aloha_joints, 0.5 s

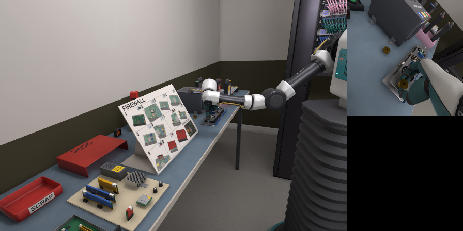R joints 45 -6 55 -42 -103 91, 572 -282 53, 0 0 -100, -8 -100 0, 19, tips 16 30 124, 23 65 125, 6 64 125, -10 40 62, -21 40 56. Torso joints 395. Base. Camera 563 857 479, 18 -92 -34, -98 -16 -6
[0.786, -0.104, 0.962, -0.730, -1.793, 1.584, 0.20, 0.016, 0.030, 0.124, 0.023, 0.065, 0.125, 0.006, 0.064, 0.125, -0.010, 0.040, 0.062, -0.021, 0.040, 0.056, 0.395, 0.000, 0.000, 0.000]

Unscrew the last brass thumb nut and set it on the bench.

[0.498, 0.013, 1.540, -0.279, -1.446, 0.444, 0.03, 0.017, 0.051, 0.117, 0.022, 0.054, 0.122, 0.005, 0.054, 0.121, -0.010, 0.041, 0.057, -0.021, 0.041, 0.052, 0.395, 0.000, 0.000, 0.000]
